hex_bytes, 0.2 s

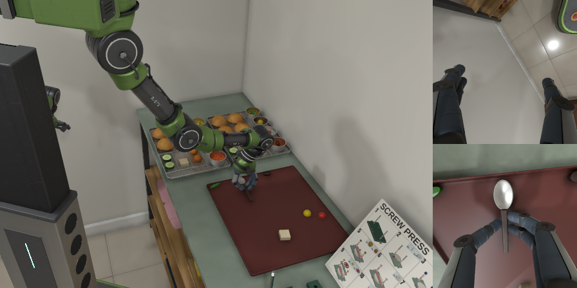R 146 1124 1241, 9 99 4, 94 -10 33, 8, tips 0 -13 145, 12 13 146, -12 12 147. L -657 1075 1460, 3 93 37, -35 36 -87, 126, tips 0 75 145, 12 -74 147, -12 -74 147. Base. Camera 2002, 2 59 80, 100 -3 0

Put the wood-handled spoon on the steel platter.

8607D36806CE8458F1FFF800800800800800800800800800800800800800800800000800800800800800800800800800800800800
